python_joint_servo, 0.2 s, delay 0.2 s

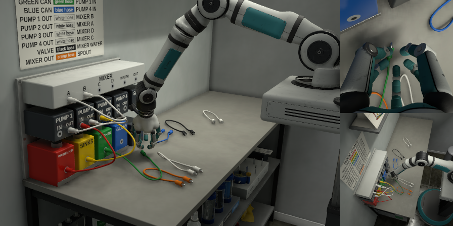R joints -6 64 85 137 -29 30, 684 -19 58, 19 -31 -93, -96 -24 -11, 33, tips 0 -25 146, 24 -8 146, 14 20 146, -14 20 147, -24 -8 146. Torso joints 878. Base. Camera -118 1255 641, 46 -84 -29, -87 -49 3
arm.servo_j([-0.102, 1.110, 1.482, 2.389, -0.506, 0.532])
arm.gripper.move(0.033)
arm.move_thumb(0.000, -0.025, 0.146)
arm.move_index(0.024, -0.008, 0.146)
arm.move_middle(0.014, 0.020, 0.146)
arm.move_ring(-0.014, 0.020, 0.147)
arm.move_little(-0.024, -0.008, 0.146)
torso.move(0.878)
base.move(0.000, 0.000, 0.000)

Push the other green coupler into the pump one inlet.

arm.servo_j([-0.082, 1.102, 1.471, 2.513, -0.502, 0.401])
arm.move_thumb(0.000, -0.024, 0.147)
arm.move_index(0.024, -0.008, 0.147)
arm.move_middle(0.015, 0.020, 0.147)
arm.move_little(-0.023, -0.008, 0.147)
